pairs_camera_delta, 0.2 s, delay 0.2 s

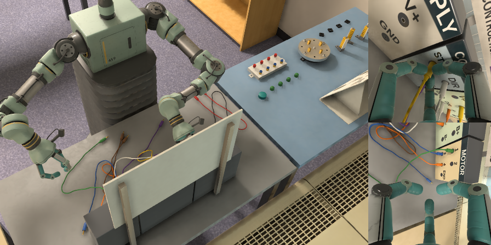R -430 174 1399, 50 67 55, 9 59 -80, 27, tips 0 -22 133, 19 11 132, -19 10 133. L 50 138 1593, 49 87 -8, 28 -24 -93, 10, tips 0 13 131, 11 -6 131, -11 -6 131. Base. Camera 2317, 3 -61 -79

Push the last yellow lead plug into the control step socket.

R: position x=+7 y=+11 z=-4 rotation rx=-1.3 ry=-1.9 rz=+0.8 grip=-1 index index_x=+0 index_y=-1 index_z=+0 middle middle_x=+0 middle_y=+0 middle_z=+0 | L: position x=-1 y=+0 z=+1 rotation rx=+0.2 ry=-0.2 rz=+0.0 grip=-10 thumb thumb_x=+0 thumb_y=+1 thumb_z=+0 index index_x=-1 index_y=+0 index_z=+0 middle middle_x=+1 middle_y=+0 middle_z=+0 | base forward=+0 left=+0 turn_left=+0.0
